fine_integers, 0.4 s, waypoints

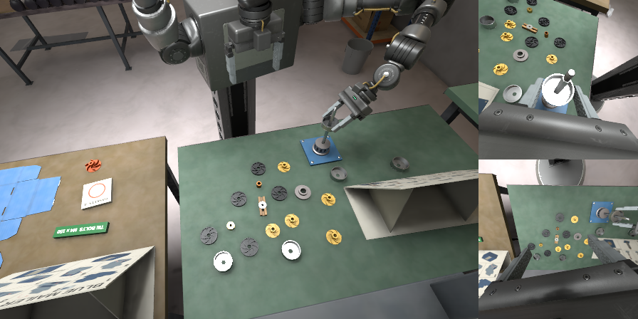R 369 -116 430, 0 0 -100, 0 100 0, 110. L 417 159 166, -10 -70 -71, -99 14 1, 58. Base. Camera 845 -352 790, -55 20 -81, 41 91 -5
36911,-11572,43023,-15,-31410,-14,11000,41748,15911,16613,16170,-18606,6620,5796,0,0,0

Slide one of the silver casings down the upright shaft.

36913,-11528,43020,-13,-31409,-10,11000,41662,15994,9087,16193,-18608,6636,4812,-15,1,2
